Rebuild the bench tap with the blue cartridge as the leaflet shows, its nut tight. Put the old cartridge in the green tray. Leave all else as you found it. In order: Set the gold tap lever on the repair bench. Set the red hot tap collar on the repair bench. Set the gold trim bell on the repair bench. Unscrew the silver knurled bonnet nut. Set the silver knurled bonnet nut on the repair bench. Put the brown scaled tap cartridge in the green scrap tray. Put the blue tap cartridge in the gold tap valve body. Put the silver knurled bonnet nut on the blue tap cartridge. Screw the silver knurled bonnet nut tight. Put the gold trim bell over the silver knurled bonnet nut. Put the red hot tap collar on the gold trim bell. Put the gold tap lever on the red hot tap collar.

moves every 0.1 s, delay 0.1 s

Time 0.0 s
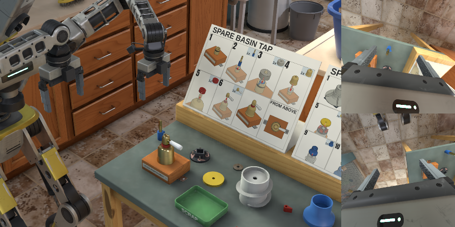C533 R424698568500600500564500577110e371656521 L487725628500600500564500577110e462663695

hold
R500497500 L500497500
R500491500e500491500 L500491500e500491500
R500483500e500482500 L500482500e500482500
R500477500e500478500 L500476500e500478500
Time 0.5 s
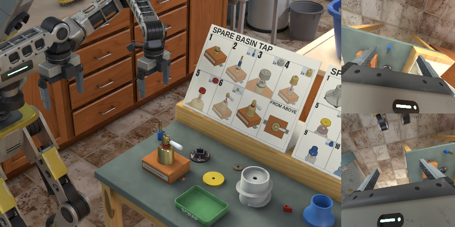C533 R424693568500600500564500577110e371652521 L487720628500600500564500577110e462659695

R500475500e500478501 L500475500e499478500
R500478500e500479501 L500479500e500479500
R500480500e500480500 L500480500e500480500
R500482500e500481499 L500482500e500481500
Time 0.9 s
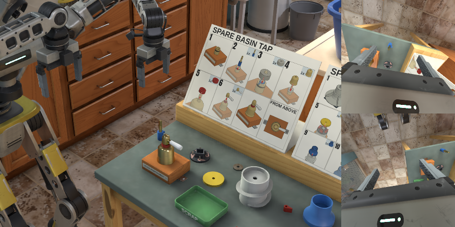C533 R424684568500600500564500577110e371644521 L487711628500600500564500577110e462652695

R500488500e500484498 L500488500e501484500
hold
hold
hold
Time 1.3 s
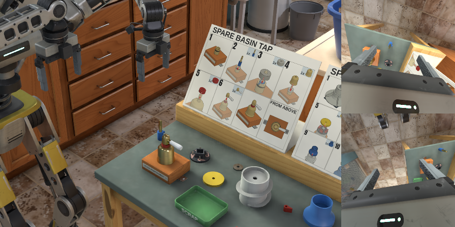C533 R424681568500600500564500577110e371638521 L487707628500600500564500577110e462646695

hold
hold
B502500496
B510500484
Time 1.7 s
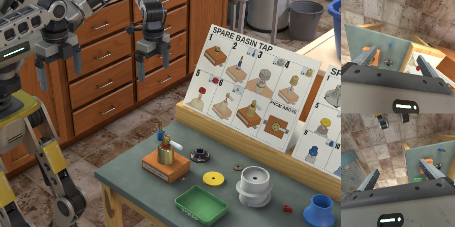C533 R424680568500600500564500577110e371638520 L487707627500600500564500577110e463646695

B520499466
R501501497 L501501497 B530499451
B535498443
B535498442
